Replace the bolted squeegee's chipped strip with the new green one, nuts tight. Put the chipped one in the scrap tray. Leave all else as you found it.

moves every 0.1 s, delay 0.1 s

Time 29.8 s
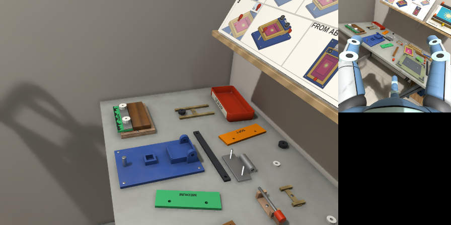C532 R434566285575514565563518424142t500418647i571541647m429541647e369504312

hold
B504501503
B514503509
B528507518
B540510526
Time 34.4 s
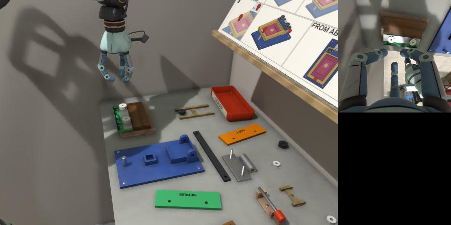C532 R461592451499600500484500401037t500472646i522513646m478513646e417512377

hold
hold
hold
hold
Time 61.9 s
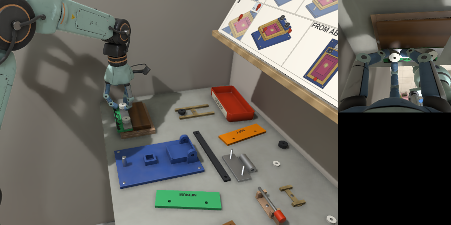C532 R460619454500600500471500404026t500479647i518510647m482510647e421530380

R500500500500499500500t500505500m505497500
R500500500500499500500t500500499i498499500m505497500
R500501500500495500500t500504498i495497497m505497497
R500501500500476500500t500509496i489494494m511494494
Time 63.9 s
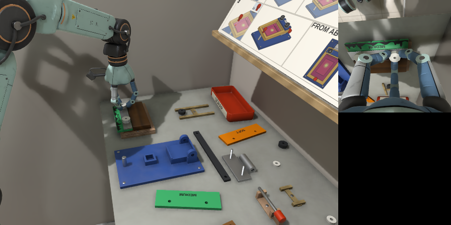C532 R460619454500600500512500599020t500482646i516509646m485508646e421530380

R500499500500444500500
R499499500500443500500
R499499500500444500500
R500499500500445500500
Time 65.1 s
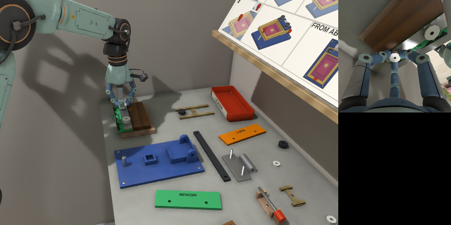C532 R460619454500600500426500432020t500482646i516509646m485508646e421530380

R500499500500490500500
R500499500500498500500
Ri484488490m517494491
hold
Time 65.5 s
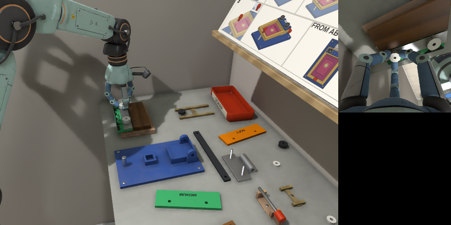C532 R460619454500600500441500420020t500482646i516509646m485509646e421530380

hold
hold
R500500500500501500500t500506497i492494496m508496496
Rt500501500i499500500m500499500
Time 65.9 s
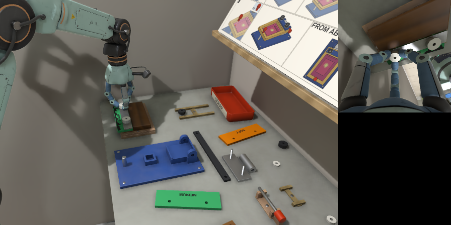C532 R460619454500600500440500420020t500482646i517509646m485509646e421530380

R500500500500501500500t500498500i502501500m498501500
R500500500500505500500t500496500i503502500m496502500
R500500500500523500500t500494500i505503500m494503500
R500500500500542500500t500494500
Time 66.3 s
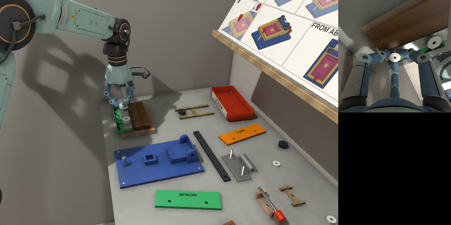C532 R460619454500600500433500425026t500479647i519510647m483510646e421530380

R500500500501551500500t500496500i502502500
R500501500501553500500t500499500
R500501499500553500500
R500500500500554500500
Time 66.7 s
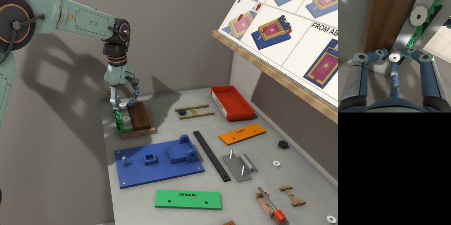C532 R460619454500600500400500502035t500475647i522513647m478513647e421530379

R500500500500553500500
R500500500500553500500
R500500500500553500500
R500500500501553500500
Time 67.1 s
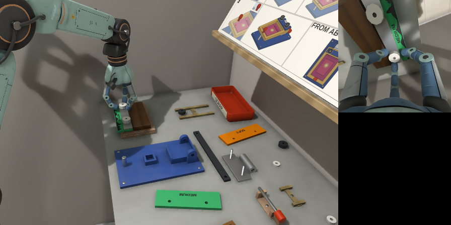C532 R460619454500600500432501574034t500475647i522513647m478513647e421530380

R500500500501553500500
R500500500500553500500
R500500500500552500500
R500500500500553500500
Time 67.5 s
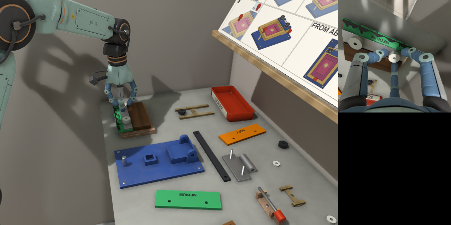C532 R460619454500600500496500600034t500475647i522513647m478513647e421530380

R500500500501554500500
R500500500501553500500
R500500500500553500500
R500500500500553500500
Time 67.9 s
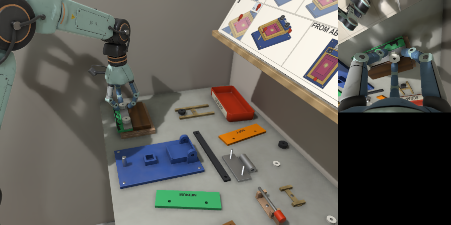C532 R460619454500600499577500564034t500475647i522513647m478513647e421530380

R500500500501553500500
R500500500501553500500
R500500500500554500500
R500500500500550500500
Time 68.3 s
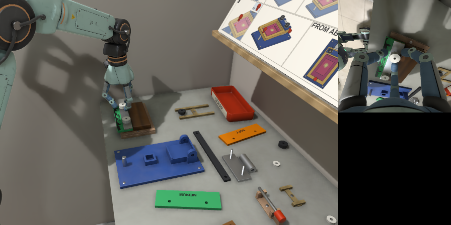C532 R460619454500600500599500488034t500475647i522513647m478513647e421530380

R500500500500530500500
hold
hold
R500500500501500500500
